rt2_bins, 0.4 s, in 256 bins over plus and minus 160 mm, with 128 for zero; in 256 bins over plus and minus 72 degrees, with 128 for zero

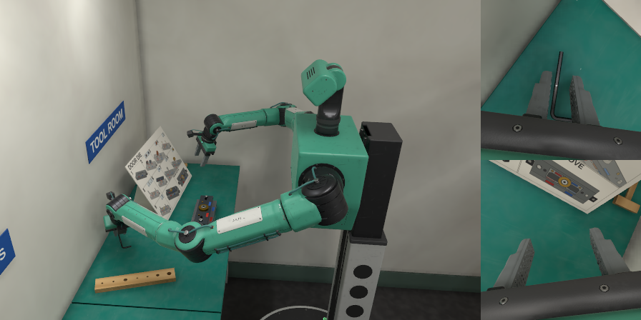R 549 -484 153, 33 -16 -93, 50 -80 32, 65. L 792 -33 48, 23 -44 -87, -88 -47 0, 22. Base. Camera 247 1253 1071, 6 -88 -46, -100 -8 3

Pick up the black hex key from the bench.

0 128 128 128 128 128 128 104 131 127 110 127 128 129 205 128 128 128
